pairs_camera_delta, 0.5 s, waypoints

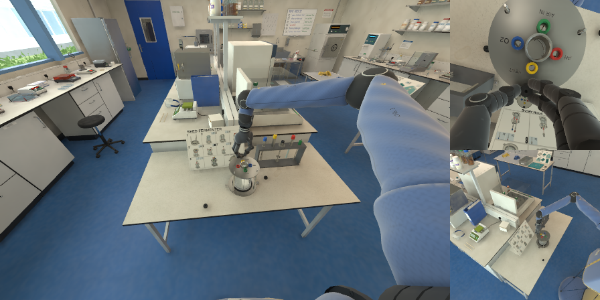R 110 27 950, 0 76 65, -96 19 -21, 11, tips 0 -19 176, 15 15 177, -15 16 177. Base. Camera 1638, 0 -76 -65

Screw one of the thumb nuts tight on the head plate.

position x=-2 y=+2 z=-1 rotation rx=+0.1 ry=+42.5 rz=+36.7 grip=-11 thumb thumb_x=+0 thumb_y=+14 thumb_z=-6 index index_x=+0 index_y=-10 index_z=-4 middle middle_x=+0 middle_y=-10 middle_z=-4 | base forward=+0 left=+0 turn_left=+0.0
